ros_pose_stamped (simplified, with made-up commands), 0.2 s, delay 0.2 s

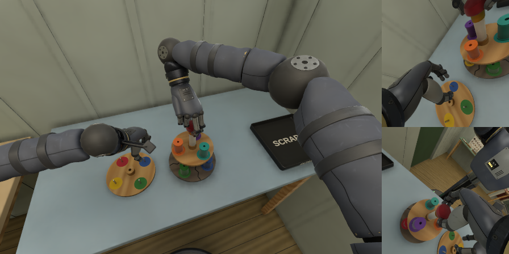R 496 -5 230, -1 0 -100, -90 -43 1, 38, tips 15 20 125, 23 73 125, 6 72 125, -10 42 56, -22 42 51. L 456 165 140, 0 0 -100, -98 17 0, 38, tips 15 -20 124, 24 -73 125, 6 -73 125, -10 -40 66, -22 -39 60. Base. Head 0 48. Camera 130 1 630, 67 0 -74, 0 -100 0
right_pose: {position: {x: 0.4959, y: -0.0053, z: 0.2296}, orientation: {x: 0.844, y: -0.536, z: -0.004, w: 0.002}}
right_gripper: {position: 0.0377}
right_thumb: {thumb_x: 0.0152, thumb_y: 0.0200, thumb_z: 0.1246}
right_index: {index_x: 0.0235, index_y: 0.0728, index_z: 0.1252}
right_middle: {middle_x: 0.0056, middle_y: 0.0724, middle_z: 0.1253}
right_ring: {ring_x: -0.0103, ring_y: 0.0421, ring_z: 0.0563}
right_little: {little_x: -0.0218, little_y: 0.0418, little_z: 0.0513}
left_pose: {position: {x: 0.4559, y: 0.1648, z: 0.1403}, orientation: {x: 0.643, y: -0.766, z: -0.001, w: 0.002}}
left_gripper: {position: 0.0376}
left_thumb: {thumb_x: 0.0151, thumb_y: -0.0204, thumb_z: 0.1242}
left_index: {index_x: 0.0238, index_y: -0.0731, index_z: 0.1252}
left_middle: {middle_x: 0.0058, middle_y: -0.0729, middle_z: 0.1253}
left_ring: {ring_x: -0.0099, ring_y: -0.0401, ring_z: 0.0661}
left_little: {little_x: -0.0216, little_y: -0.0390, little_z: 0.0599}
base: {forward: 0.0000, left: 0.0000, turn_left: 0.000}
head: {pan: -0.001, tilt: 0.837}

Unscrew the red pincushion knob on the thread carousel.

right_pose: {position: {x: 0.4953, y: -0.0064, z: 0.2305}, orientation: {x: 0.835, y: -0.551, z: 0.001, w: 0.000}}
right_gripper: {position: 0.0251}
right_thumb: {thumb_x: 0.0150, thumb_y: 0.0188, thumb_z: 0.1245}
right_index: {index_x: 0.0235, index_y: 0.0738, index_z: 0.1252}
right_middle: {middle_x: 0.0057, middle_y: 0.0734, middle_z: 0.1253}
right_ring: {ring_x: -0.0103, ring_y: 0.0413, ring_z: 0.0562}
right_little: {little_x: -0.0212, little_y: 0.0409, little_z: 0.0520}
left_pose: {position: {x: 0.4553, y: 0.1647, z: 0.1409}, orientation: {x: 0.643, y: -0.766, z: -0.001, w: 0.002}}
left_gripper: {position: 0.0374}
left_thumb: {thumb_x: 0.0152, thumb_y: -0.0202, thumb_z: 0.1243}
left_index: {index_x: 0.0238, index_y: -0.0729, index_z: 0.1253}
left_middle: {middle_x: 0.0058, middle_y: -0.0731, middle_z: 0.1253}
left_ring: {ring_x: -0.0100, ring_y: -0.0402, ring_z: 0.0660}
left_little: {little_x: -0.0206, little_y: -0.0386, little_z: 0.0597}
